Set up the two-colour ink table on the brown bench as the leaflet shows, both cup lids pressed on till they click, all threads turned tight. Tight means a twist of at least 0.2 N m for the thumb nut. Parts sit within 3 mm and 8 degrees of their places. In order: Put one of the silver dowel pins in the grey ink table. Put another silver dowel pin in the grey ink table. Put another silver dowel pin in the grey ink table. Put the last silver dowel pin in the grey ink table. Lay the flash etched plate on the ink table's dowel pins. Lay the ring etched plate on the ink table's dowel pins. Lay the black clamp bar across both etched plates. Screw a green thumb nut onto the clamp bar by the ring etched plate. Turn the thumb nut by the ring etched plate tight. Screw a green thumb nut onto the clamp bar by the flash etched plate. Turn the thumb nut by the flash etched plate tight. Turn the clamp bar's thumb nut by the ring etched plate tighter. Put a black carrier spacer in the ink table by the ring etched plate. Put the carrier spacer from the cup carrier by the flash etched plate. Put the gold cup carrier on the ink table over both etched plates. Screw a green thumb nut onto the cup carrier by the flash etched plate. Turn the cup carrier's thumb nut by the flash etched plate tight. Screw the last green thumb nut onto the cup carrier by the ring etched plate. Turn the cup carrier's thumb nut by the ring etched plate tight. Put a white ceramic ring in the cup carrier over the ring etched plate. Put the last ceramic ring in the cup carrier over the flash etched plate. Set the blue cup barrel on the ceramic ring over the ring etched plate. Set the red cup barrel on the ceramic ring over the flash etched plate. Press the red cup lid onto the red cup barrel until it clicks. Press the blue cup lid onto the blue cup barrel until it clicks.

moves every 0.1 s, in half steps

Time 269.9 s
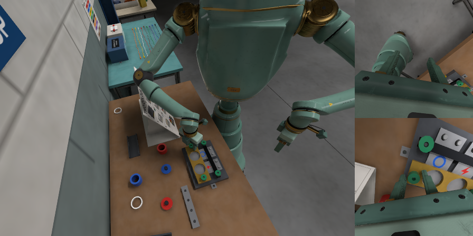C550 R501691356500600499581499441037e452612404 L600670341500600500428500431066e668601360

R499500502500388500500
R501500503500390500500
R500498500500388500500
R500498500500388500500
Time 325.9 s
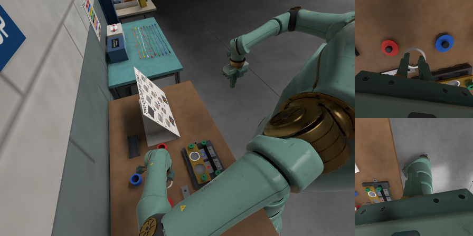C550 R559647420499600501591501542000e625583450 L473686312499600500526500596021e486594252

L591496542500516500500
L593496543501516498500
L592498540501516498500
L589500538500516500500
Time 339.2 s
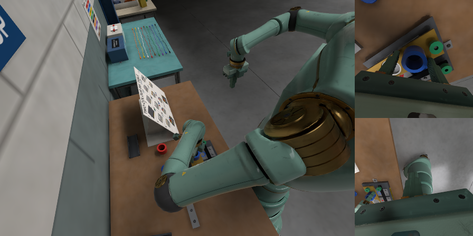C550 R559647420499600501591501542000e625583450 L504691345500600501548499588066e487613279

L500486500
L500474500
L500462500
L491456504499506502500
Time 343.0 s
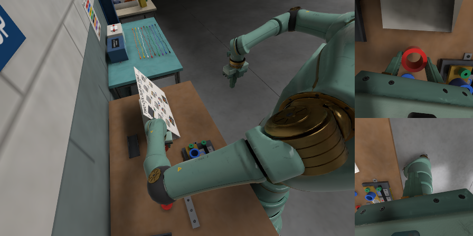C550 R559647420499600501591501542000e625583450 L466686357497598519600502510051e484607280

L577452449499518497500
L586462440499518497500
L588470441499516497500
L590474441499516497500
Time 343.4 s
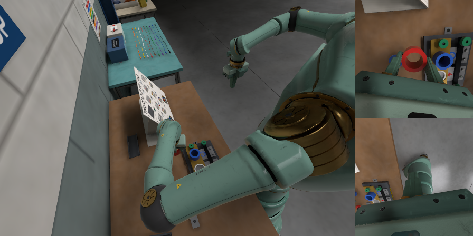C550 R559647420499600501591501542000e625583450 L483677345499598519600501497051e484601266

L590476441498516499500
L591486439500516500500
L588502441501518498500
L568532456499516497500
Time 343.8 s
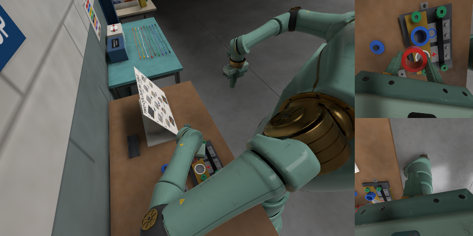C550 R559647420499600501591501542000e625583450 L503674332502598519599502484051e486598255

L545556472498512499500
L524552486500510500500e506518506
L510538494
L501518498500504500500
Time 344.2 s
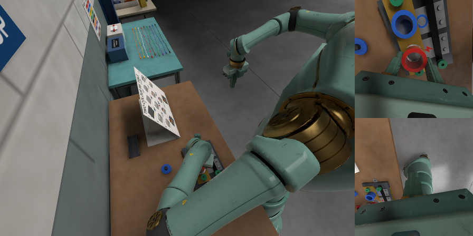C550 R559647420499600501591501542000e625583450 L509685329503598519597501477051e488602255

hold
hold
hold
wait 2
L503504499
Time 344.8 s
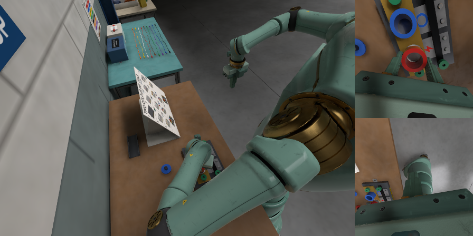C550 R559647420499600501591501542000e625583450 L509686328504598518597501476051e488602255

L504508500
L502510501
L500510500
L500508500
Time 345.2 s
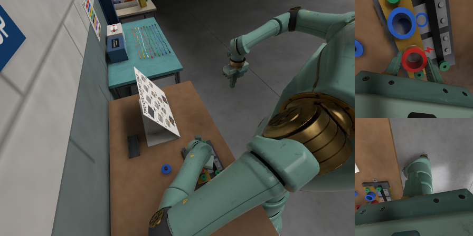C550 R559647420499600501591501542000e625583450 L509688329504598518597501476051e489603256

L501508498
L501506498
L500504500
L500506500
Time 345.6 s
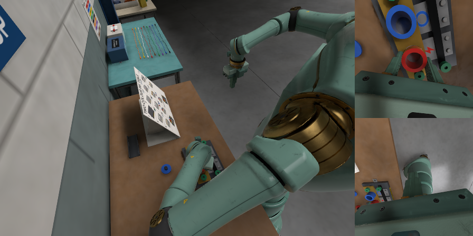C550 R559647420499600501591501542000e625583450 L509690328504598518597501476051e489604256

L500508500
hold
L501502498
hold
hold
L500498500
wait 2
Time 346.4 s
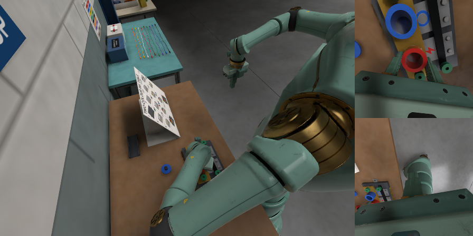C550 R559647420499600501591501542000e625583450 L509691328504598518597501476051e489605257

hold
L500500500500500500510
L500500500500500500509
hold
hold
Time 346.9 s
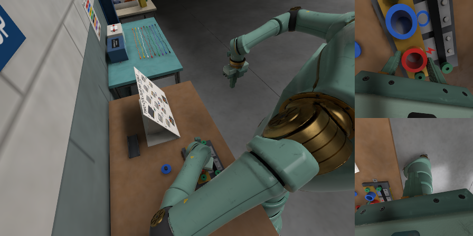C550 R559647420499600501591501542000e625583450 L509691329504598518597501476060e489605257

L501496498
L501486498
L500476500
L500462500
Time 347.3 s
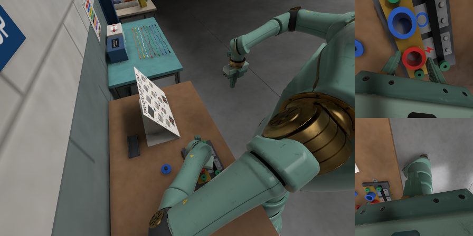C550 R559647420499600501591501542000e625583450 L509687328504598518597501476060e489603256

L496456495500496500500
L474464476497484501500
L453480458493472501500
L441496449491468500500
